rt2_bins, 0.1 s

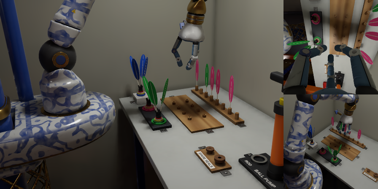R 498 -34 211, -13 15 -98, 79 -58 -19, 25, tips 0 -20 147, 17 10 147, -17 10 147. Base. Camera -19 -911 475, 34 88 -35, 92 -38 -6

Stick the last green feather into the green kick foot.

0 143 138 127 125 124 140 211 128 128 128 128 128 128 128 128 128 128 128 128
